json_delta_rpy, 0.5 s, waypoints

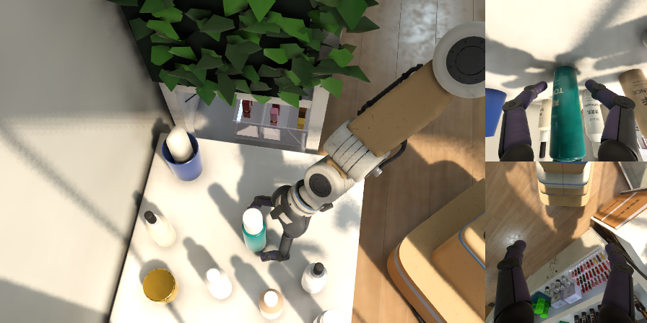R 283 23 247, 0 0 -100, 0 100 0, 126, tips 0 -74 146, 0 74 147. L 381 628 34, 14 53 -84, -97 26 1, 61, tips 0 39 146, 0 -39 147. Camera 175 745 962, 35 -18 -92, -57 -82 -6

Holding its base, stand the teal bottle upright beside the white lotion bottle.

{"right": {"position": {"x": 0.2, "y": 0.0, "z": 0.1}}, "left": {"position": {"x": 1.8, "y": 4.6, "z": -1.9}, "rotation": {"roll": -0.2, "pitch": -0.6, "yaw": -0.1}, "grip": 0.41, "thumb": {"thumb_x": 0.0, "thumb_y": -5.0, "thumb_z": 0.0}, "index": {"index_x": 0.0, "index_y": 5.0, "index_z": 0.0}}}
